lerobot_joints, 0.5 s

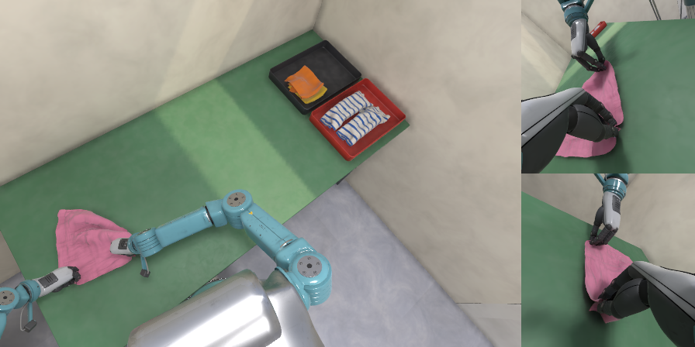R joints 65 0 -93 82 36 -54 42, 419 154 838, 0 0 -100, 62 79 0, 0, tips 14 37 125, 21 50 126, 4 50 126. L joints 61 67 -86 84 124 -45 -83, 428 348 816, 1 -2 -100, -29 96 -2, 0, tips 15 -41 125, 21 -55 125, 4 -49 126. Torso joints 334. Base. Camera 124 -39 1939, 28 -30 -91, -51 -85 13
{"right_j1.pos": 65.1, "right_j2.pos": -0.4, "right_j3.pos": -92.5, "right_j4.pos": 81.6, "right_j5.pos": 35.8, "right_j6.pos": -53.6, "right_j7.pos": 41.6, "right_grip.pos": 0, "right_thumb_x.pos": 13.9, "right_thumb_y.pos": 37.3, "right_thumb_z.pos": 125.3, "right_index_x.pos": 21.0, "right_index_y.pos": 50.4, "right_index_z.pos": 125.6, "right_middle_x.pos": 4.3, "right_middle_y.pos": 49.9, "right_middle_z.pos": 126.4, "left_j1.pos": 60.6, "left_j2.pos": 67.3, "left_j3.pos": -86.2, "left_j4.pos": 83.7, "left_j5.pos": 124.0, "left_j6.pos": -44.6, "left_j7.pos": -82.9, "left_grip.pos": 0, "left_thumb_x.pos": 15.1, "left_thumb_y.pos": -41.0, "left_thumb_z.pos": 125.2, "left_index_x.pos": 20.7, "left_index_y.pos": -54.5, "left_index_z.pos": 124.6, "left_middle_x.pos": 4.1, "left_middle_y.pos": -48.8, "left_middle_z.pos": 125.7, "t1.pos": 334.2, "forward.pos": 0.0, "left.pos": 0.0, "turn_left.pos": 0.0}

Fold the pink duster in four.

{"right_j1.pos": 65.1, "right_j2.pos": -0.4, "right_j3.pos": -92.5, "right_j4.pos": 81.6, "right_j5.pos": 35.8, "right_j6.pos": -53.6, "right_j7.pos": 41.6, "right_grip.pos": 0, "right_thumb_x.pos": 16.3, "right_thumb_y.pos": 54.9, "right_thumb_z.pos": 119.5, "right_index_x.pos": 19.8, "right_index_y.pos": 38.6, "right_index_z.pos": 120.7, "right_middle_x.pos": 4.7, "right_middle_y.pos": 43.6, "right_middle_z.pos": 123.2, "left_j1.pos": 63.1, "left_j2.pos": 70.0, "left_j3.pos": -85.3, "left_j4.pos": 87.8, "left_j5.pos": 122.0, "left_j6.pos": -46.7, "left_j7.pos": -78.7, "left_grip.pos": 0, "left_thumb_x.pos": 16.1, "left_thumb_y.pos": -56.9, "left_thumb_z.pos": 119.7, "left_index_x.pos": 20.3, "left_index_y.pos": -48.7, "left_index_z.pos": 122.6, "left_middle_x.pos": 4.9, "left_middle_y.pos": -42.7, "left_middle_z.pos": 122.9, "t1.pos": 334.2, "forward.pos": 0.0, "left.pos": -0.1, "turn_left.pos": 0.0}
